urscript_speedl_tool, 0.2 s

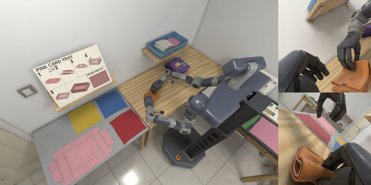R 188 1185 853, -35 90 -27, -60 -44 -67, 7, tips 15 38 123, 21 59 125, 4 60 125, -13 56 121, -28 57 109. L 129 1103 688, 9 81 58, 11 57 -81, 35, tips 15 -22 124, 21 -72 126, 4 -72 125, -13 -72 122, -28 -74 110. Base. Camera 1225, 2 81 58, 100 -2 0

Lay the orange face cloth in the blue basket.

speedl(in_tool([0.002, 0.018, -0.069, -0.09, 0.00, 0.09]), a=5) # right
rq_move(255) # right
set_thumb([0.000, 0.000, 0.000]) # right
set_index([0.000, 0.000, 0.000]) # right
set_middle([0.000, 0.000, 0.000]) # right
set_ring([0.000, 0.000, 0.000]) # right
set_little([0.000, 0.000, 0.000]) # right
speedl(in_tool([0.000, 0.000, 0.000, 0.00, 0.00, 0.00]), a=5) # left
rq_move(161) # left
set_thumb([0.000, 0.000, 0.000]) # left
set_index([0.000, 0.000, 0.000]) # left
set_middle([0.000, 0.000, 0.000]) # left
set_ring([0.000, 0.000, 0.000]) # left
set_little([0.000, 0.000, 0.000]) # left
set_base([0.000, 0.000, 0.00])
